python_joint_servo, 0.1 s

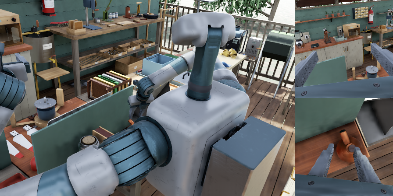R joints 96 50 -120 122 -126 71 104, 585 -299 161, 38 -15 -91, -36 -93 0, 48. L joints 45 53 6 143 -129 84 38, 568 344 621, 98 -20 -7, -20 -98 3, 128. Torso joints 803. Base. Camera -254 543 918, 59 -65 -47, -71 -70 8
right.servo_j([1.682, 0.866, -2.093, 2.138, -2.199, 1.236, 1.820])
right.gripper.move(0.048)
left.servo_j([0.789, 0.921, 0.096, 2.504, -2.255, 1.465, 0.661])
left.gripper.move(0.128)
torso.move(0.803)
base.move(0.000, 0.000, 0.000)

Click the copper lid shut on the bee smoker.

right.servo_j([1.670, 0.910, -2.107, 2.107, -2.213, 1.218, 1.824])
right.gripper.move(0.047)
left.servo_j([0.782, 0.920, 0.098, 2.506, -2.258, 1.463, 0.660])
torso.move(0.805)
base.move(0.000, 0.000, -0.001)
